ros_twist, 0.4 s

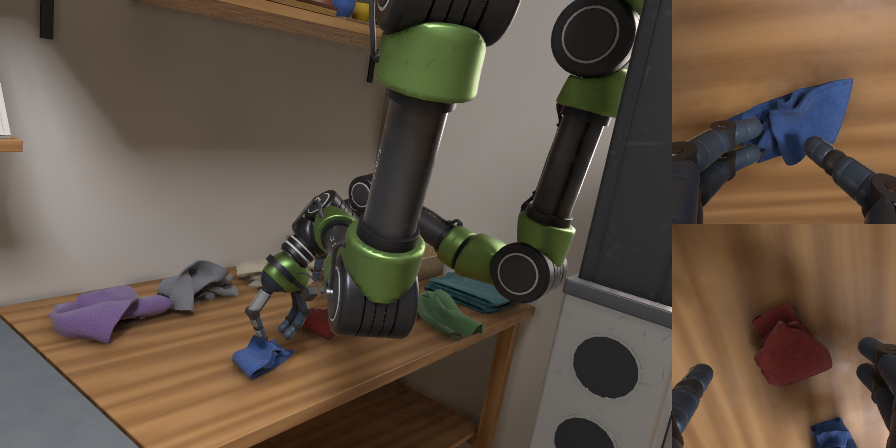R 526 -215 99, 0 0 -100, -99 14 0, 116, tips 0 -67 145, 12 67 147, -12 67 147. L 467 15 71, 13 0 -99, 22 98 2, 33, tips 0 25 144, 12 -26 146, -12 -26 146. Base. Camera -266 745 533, 63 -74 -23, -74 -66 13

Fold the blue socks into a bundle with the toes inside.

right_twist: {linear: {x: 0.000, y: 0.000, z: 0.000}, angular: {x: 0.00, y: 0.00, z: 0.00}}
right_gripper: {position: 0.116}
right_thumb: {thumb_x: 0.000, thumb_y: 0.000, thumb_z: 0.000}
right_index: {index_x: 0.000, index_y: 0.000, index_z: 0.000}
right_middle: {middle_x: 0.000, middle_y: 0.000, middle_z: 0.000}
left_twist: {linear: {x: -0.010, y: -0.012, z: -0.023}, angular: {x: -0.05, y: -0.06, z: 0.32}}
left_gripper: {position: 0.032}
left_thumb: {thumb_x: 0.000, thumb_y: -0.006, thumb_z: 0.001}
left_index: {index_x: 0.000, index_y: 0.007, index_z: 0.001}
left_middle: {middle_x: 0.000, middle_y: 0.007, middle_z: 0.001}
cmd_vel: {linear: {x: 0.000, y: 0.000}, angular: {z: 0.000}}
